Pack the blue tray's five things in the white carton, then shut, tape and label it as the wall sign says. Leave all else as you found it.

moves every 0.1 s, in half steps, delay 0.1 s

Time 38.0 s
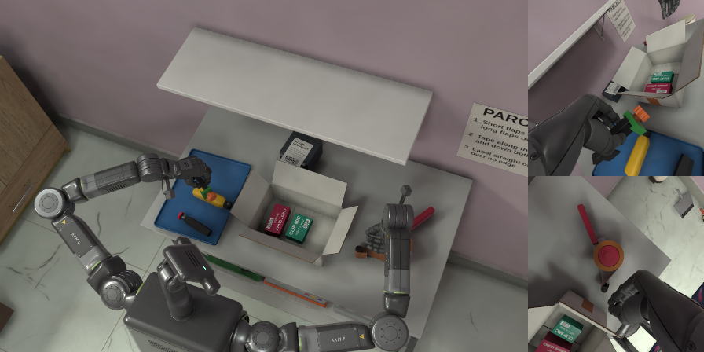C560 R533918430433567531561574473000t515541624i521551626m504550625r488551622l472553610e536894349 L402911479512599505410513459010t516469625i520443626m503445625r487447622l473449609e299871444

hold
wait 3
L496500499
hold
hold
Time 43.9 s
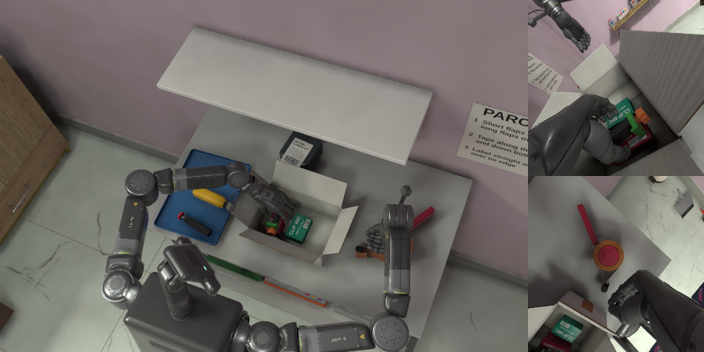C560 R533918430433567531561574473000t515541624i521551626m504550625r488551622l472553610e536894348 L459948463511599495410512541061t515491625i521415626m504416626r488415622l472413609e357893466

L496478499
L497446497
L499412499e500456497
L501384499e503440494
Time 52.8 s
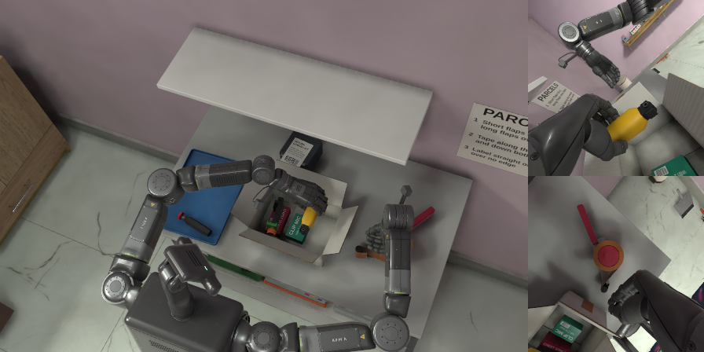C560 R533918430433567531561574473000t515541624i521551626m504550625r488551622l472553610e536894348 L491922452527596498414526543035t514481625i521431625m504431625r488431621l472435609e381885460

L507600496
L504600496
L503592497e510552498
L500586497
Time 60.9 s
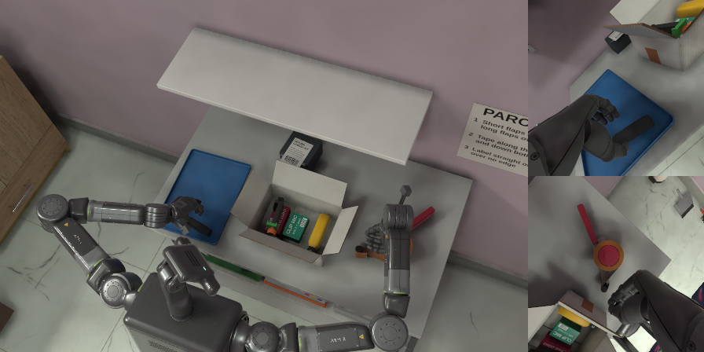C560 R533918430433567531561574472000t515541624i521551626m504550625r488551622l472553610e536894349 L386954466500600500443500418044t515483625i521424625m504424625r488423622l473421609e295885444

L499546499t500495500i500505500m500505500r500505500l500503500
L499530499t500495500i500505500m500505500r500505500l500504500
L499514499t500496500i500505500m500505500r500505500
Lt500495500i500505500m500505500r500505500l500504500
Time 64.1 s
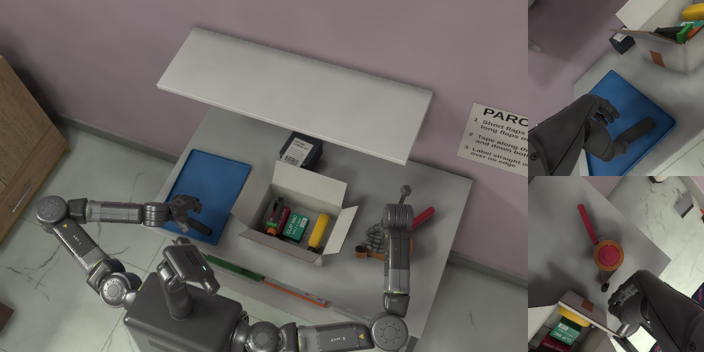C560 R533918430433567531561574473000t515541624i521551626m504550625r488551622l472553610e536894348 L385948466501600500446500416049t515485625i521421625m504421626r488424622l472420610e293885443

hold
L499498499l500499500
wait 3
L499524499t500495500i500504500m500504500r500504500l500505500
L499548499500498500500i500505500m500505500r500505500
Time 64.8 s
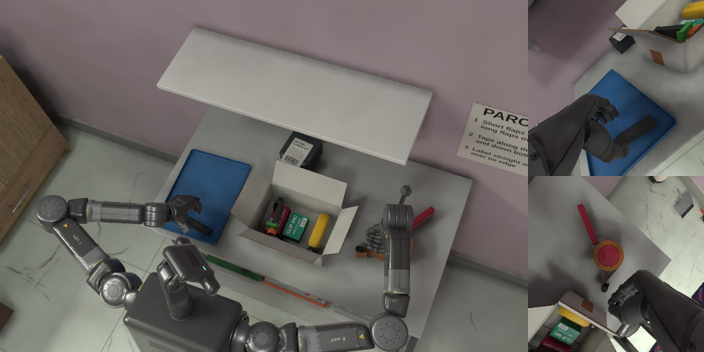C560 R533918430433567531561574473000t515541624i521551626m504550625r488551622l472553610e536894348 L385948466500600500446500416051t515487625i521420625m504420625r488420622l472417609e294885443

L497564497t500495500i500505500m500505500r500505500l500505500e509520514
L499558499t500495500i500505500m500505500r500505500l500505500e512516514
L500546497t500496500i500505500m500505500r500505500l500506500
L500530497t500496500i500505500m500505500r500505500l500505500
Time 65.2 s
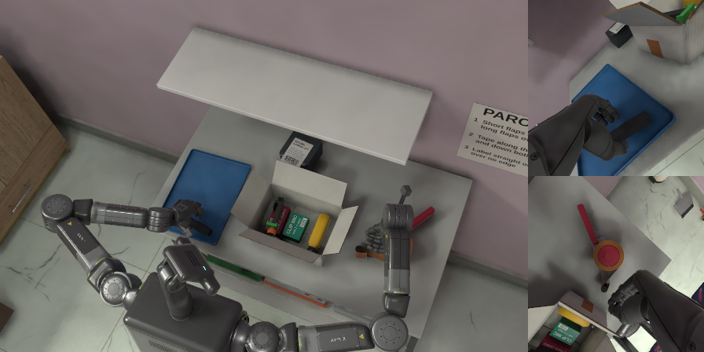C560 R533918430433567531561574472000t515541624i521551626m504550625r488551622l472553610e536894348 L385959466500600500446500416039t515480625i521427625m504426625r488426622l472424609e296888446

L499514499t500495500i500505500m500505500r500505500l500505500
Lt500495500i500505500m500505500r500505500l500505500
Lt500495500i500506500m500505500r500505500l500505500
Lt500500499i500501500m500502500r500505500l500505500
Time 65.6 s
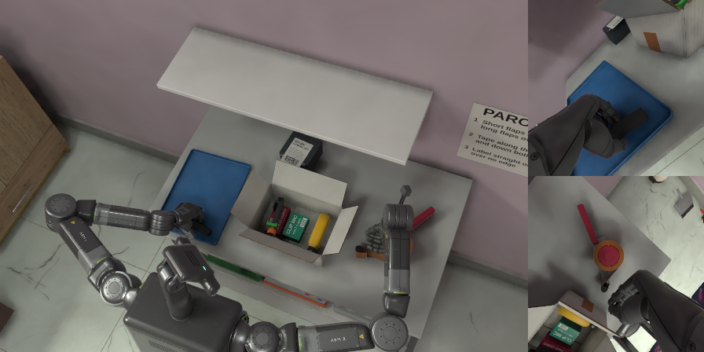C560 R533918430433567531561574473000t515541624i521551626m504550625r488551622l472553610e536894348 L385963466500600500446500416029t515476625i521432626m504432625r488432622l472431609e296889446

Lt500492498i500503499r500505500l500504500
Lt501485496i500506498m500501499r500501500
Lt501480495i500509497m500503498r500502499
Lr500503499
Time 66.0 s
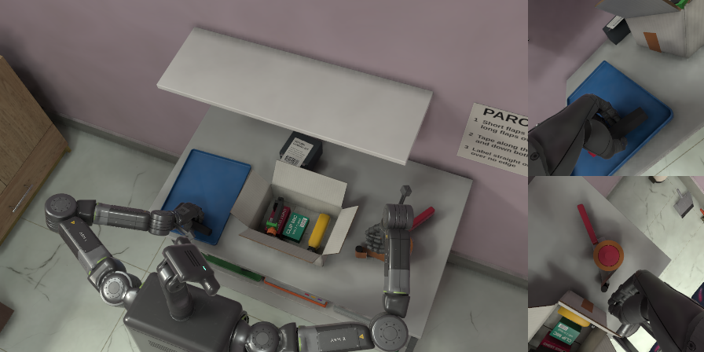C560 R533918430433567531561574473000t515541624i521551626m504550625r488551622l472553610e536894348 L385963466500600500446500416027t516475624i521433626m504433625r487434622l472436609e296889446

Li500510498m500505499
L499494499i500510498
L499470499
L499442499
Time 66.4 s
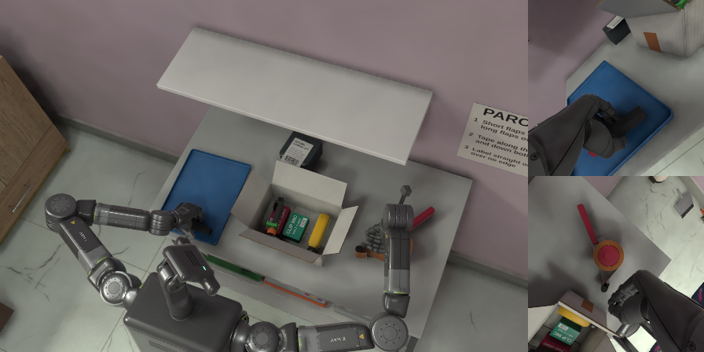C560 R533918430433567531561574473000t515541624i521551626m504550625r488551622l472553610e536894348 L385962466500600500446500416026t516474624i521433626m504433625r487435622l472436609e296889446

L504418498500508500500
L508406497500518500500e487464482
Re500500500 L517396497500532500500e488458481
L523388496499540499500e491456480
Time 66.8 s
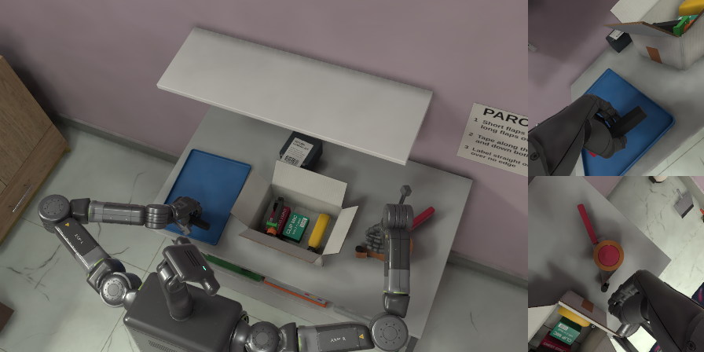C560 R533918430433567531561574473000t515541624i521551626m504550625r488551622l472553610e536893348 L387947466500600500440500420026t516474624i521433626m504433625r487435622l472436609e293882442

L528386496499546499500t499483496
L528382496500548500500
L530382495500548500500
L527388495500546500500
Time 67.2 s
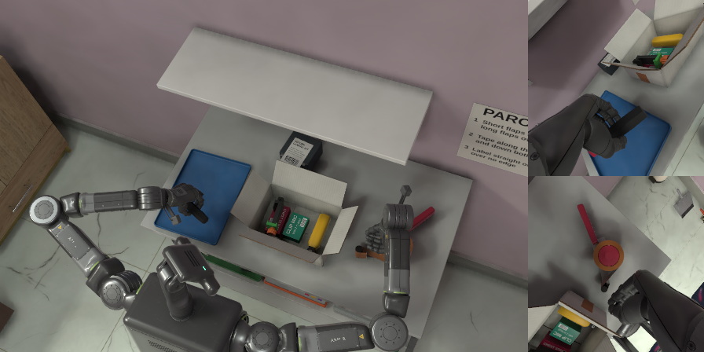C560 R533918430433567531561574473000t515541624i521551626m504550625r488551622l472553610e536894348 L392925465500600500420500441026t516474624i521433626m504433625r487435622l472436609e294875441

L520418494500534500500
L510452495500520500500
L503480497499508499500
hold
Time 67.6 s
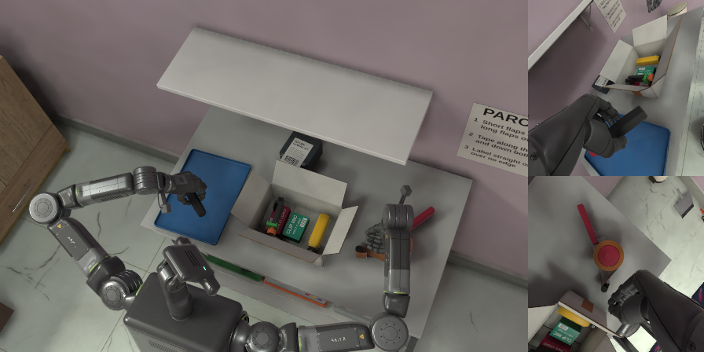C560 R533918430433567531561574473000t515541624i521551626m504550625r488551622l472553610e536894348 L396911465500600500409500458026t516474624i521433626m504433625r487435622l472436609e296872442

hold
hold
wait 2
L497500497
hold
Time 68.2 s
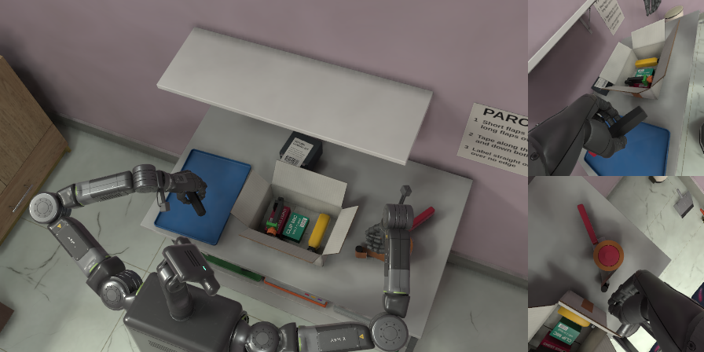C560 R533918430433567531561574473000t515541624i521551626m504550625r488551622l472553610e536894348 L396911465500600500409500458026t516474624i521433626m504433625r487435622l472436609e296872442

hold
L497498500
hold
Lt498484496i499510497m501504498r501504499
L523498496500508500500e520482511
L565498492501522501500
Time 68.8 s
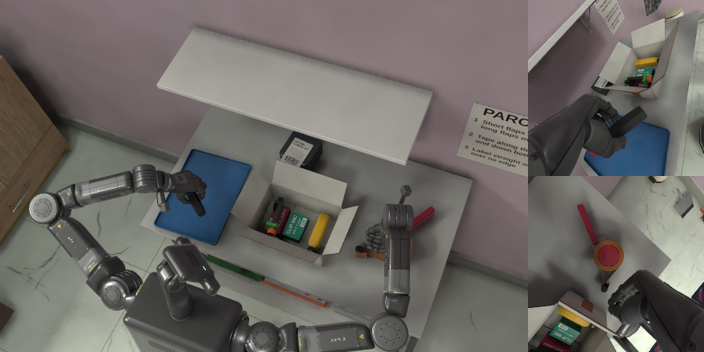C560 R533918430433567531561574473000t515541624i521551626m504550625r488551622l472553610e536894348 L395912465500600500409500458026t515474624i521433626m504433625r487435622l472436609e297871442

L604498488501534501500
L623498486500538500500
L623498486499538499500e612476556
L621496485500538497500e616482549
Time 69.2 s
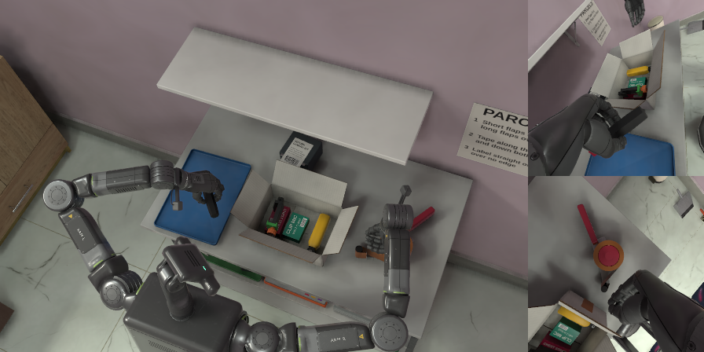C560 R533919430433567531561574472000t515541624i521551626m504550625r488551622l472553610e536894349 L415912463499600500402499478026t515475625i520434625m504433625r488435622l472436609e316865453

L618496485501538499500e619492543
L618498485501540499500e622508540
L618498488501540499500e626514533
L618498488500538497500e631518524
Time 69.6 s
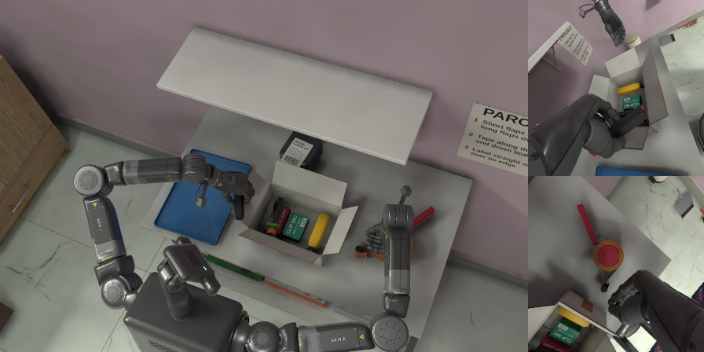C560 R533919430433567531561574472000t515541624i521551626m504550625r488551622l472553610e536894348 L438912460499600500400499504026t515475625i520434625m504433625r488435622l472436609e339865460

L617498486500538497500e634520515
L616500485501538499500
L606508487501536499500
L590524489501532499500t500483496i500509498
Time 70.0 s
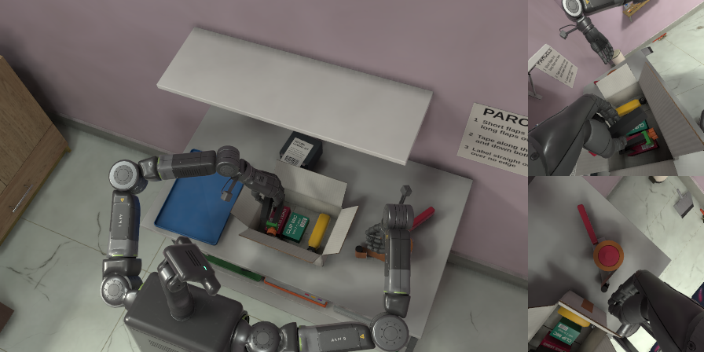C560 R533918430433567531561574473000t515541624i521551626m504550625r488551622l472553610e536893348 L461912457500600500404500530026t515475625i520434625m504433625r488435622l472436609e364870461

L568548492500524500500
L545570493e556544495
L525588494e530544500
L513596495e513544504
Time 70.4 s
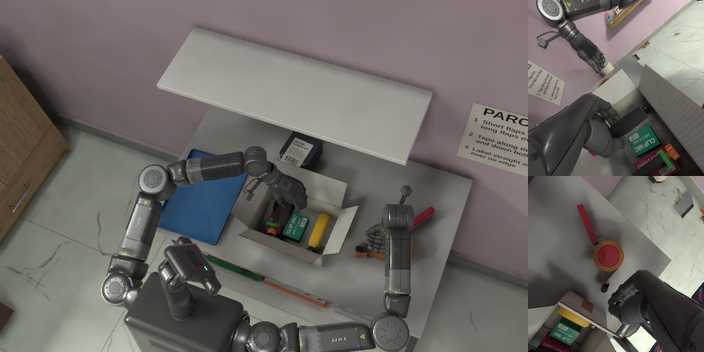C560 R533919430433567531561574472000t515541624i521551626m504550625r488551622l472553610e536894348 L474922456499600500409499542026t515474625i521434626m504433625r488435622l472436609e376878461

L507598496e509552505
L503592497e507550504
L500584497e506548503
L500576497e504544501
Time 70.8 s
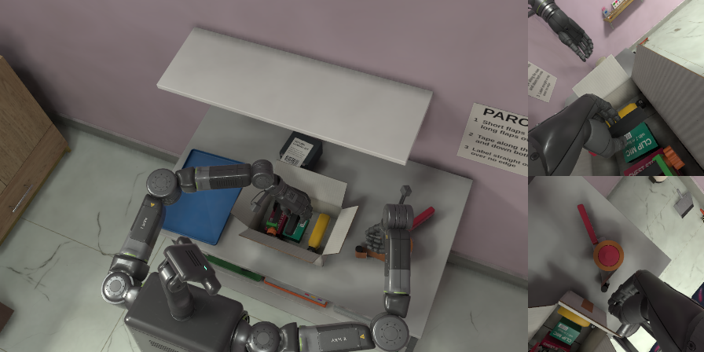C560 R533918430433567531561574473000t515541624i521551626m504550625r488551622l472553610e536893348 L476941455499600500409499542026t515474625i521434626m504433625r488435622l472436609e378888462

L497568497e504540501
L499554499e506532500
L497534500e504520498
L499514499
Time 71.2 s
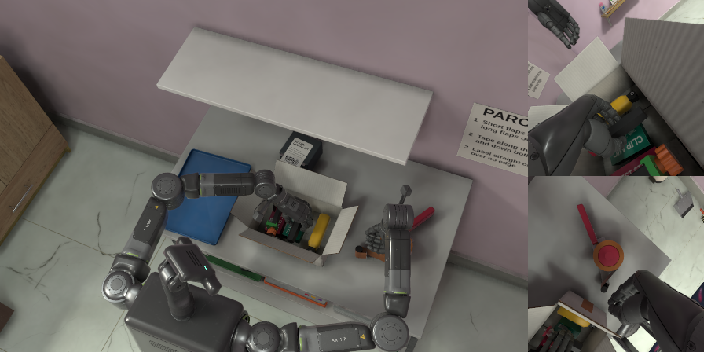C560 R533918430433567531561574473000t515541624i521551626m504550625r488551622l472553610e536894348 L476953455499600500409500542026t515475625i521434626m504433625r488435622l472436609e378894462

hold
hold
L497498500
hold
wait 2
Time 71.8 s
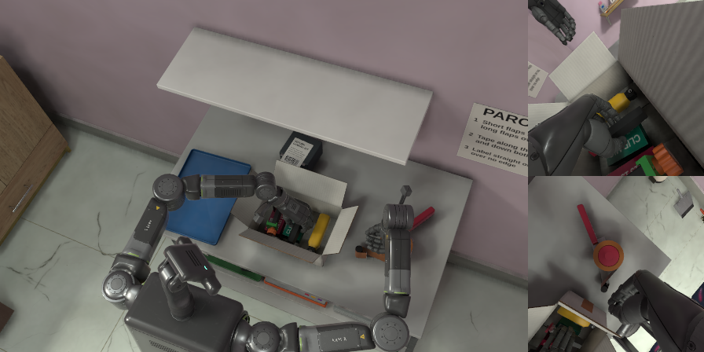C560 R533918430433567531561574473000t515541624i521551626m504550625r488551622l472553610e536894348 L476955455499600500409500542026t515475625i521434626m504433625r488435622l472436609e379894462

L496494499
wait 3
L499498499t500487497i500507498m500503499r500503499
Lt500496499i500502499m500501500r500501500
L499496499t500501500i500499500m500499500r500499500l500499500
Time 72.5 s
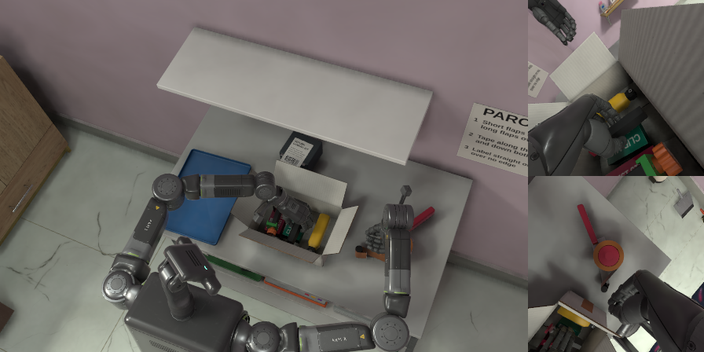C560 R533918430433567531561574473000t515541624i521551626m504550625r488551622l472553610e536894348 L476955455500600500409500542026t515475625i521434626m504433625r488435622l472436609e378894462

Lt500501500i500499500r500498500l500498500
Lt500501500i500498500m500498500r500498500l500497500
Lt500502500i500498500m500497500r500497500l500497500
Lt500505500i500494500m500494500r500493500l500493500
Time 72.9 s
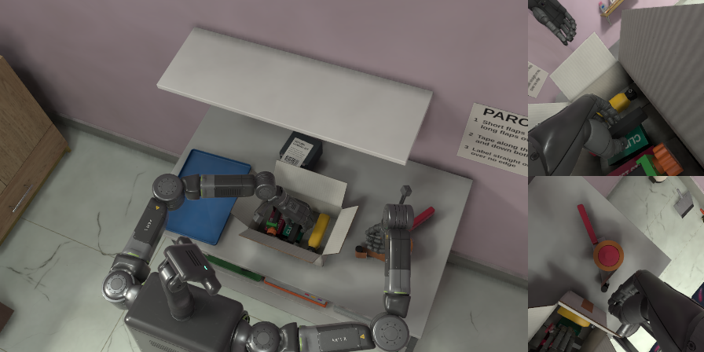C560 R533918430433567531561574473000t515541624i521551626m504550625r488551622l472553610e536894348 L476954455500600500409500542031t515477625i521431626m504431625r488433622l472433609e378894462

Lt500510500i500490500m500489500r500489500l500487500
Lt500513500i500485500m500485500r500485500l500482500
Lt500516500i500483500m500483500r500483500l500481499
Lt500517500i500483500m500482500r500482499l500483497
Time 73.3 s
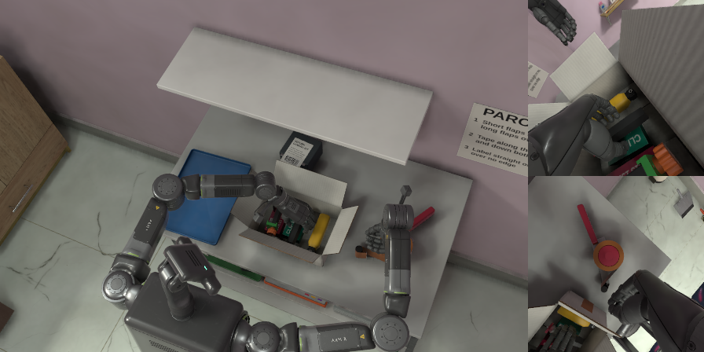C560 R533918430433567531561574473000t515541624i521551626m504550625r488551622l472553610e536894348 L476954455500600500409500542055t515488625i521419626m504418625r488419622l472417610e378894462

Lt500518500i500483500m500482500r500482499l500486495
Lt500517498i500485499m500484500r500483499l501489495
Lt500514497r500489500l500492496
Li500496499l500494497
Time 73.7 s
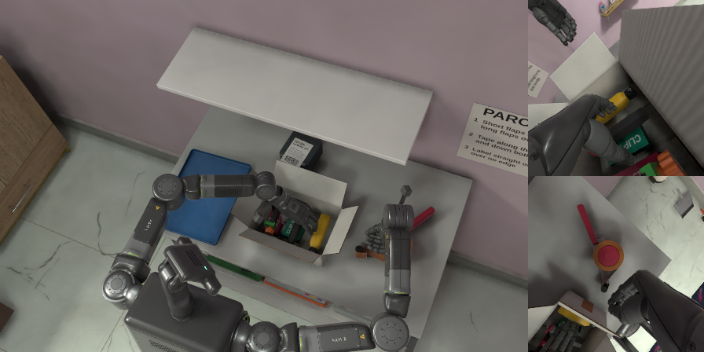C560 R533918430433567531561574473000t515541624i521551626m504550625r488551622l472553610e536894348 L476954455500600500409500542096t515509624i521397625m504396626r487396622l472400605e378894462

Lt500502499
Li500498499
hold
L499494499m500499499
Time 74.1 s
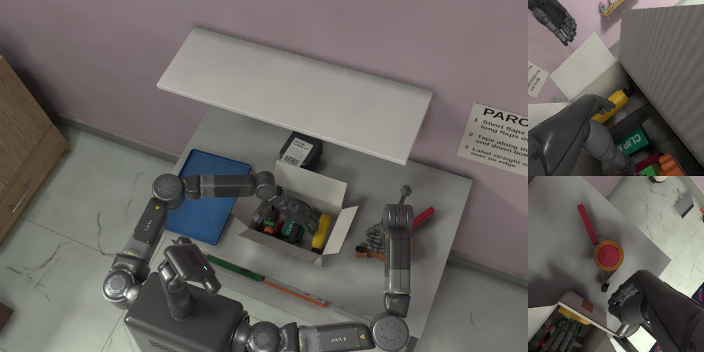C560 R533918430433567531561574473000t515541624i521551626m504550625r488551622l472553610e536894348 L476954455500600500409500542096t515513623i521395624m504394626r487394622l472396602e378894462

L499490499
L499478499
L496448499
L494412500500500497500e497456500
